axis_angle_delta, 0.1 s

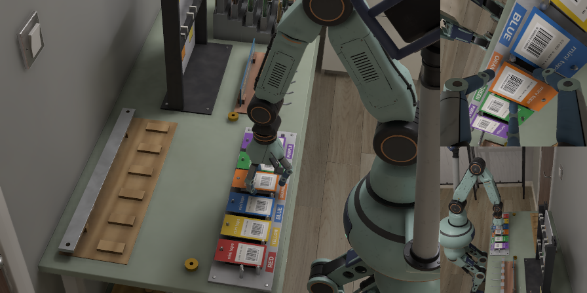R 278 -38 843, -3 0 -100, 100 0 -3, 75, tips 0 -45 147, 40 22 147, -40 23 147. Base. Camera 152 1195 2121, 14 -72 -68, -98 -19 0

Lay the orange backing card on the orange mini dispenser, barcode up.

position: 0.0 0.0 0.0; gripper: 7.4; thumb: 0.0 0.0 0.0; index: -0.1 0.0 0.0; middle: 0.1 0.0 0.0
base: 0.0 0.0 0.0
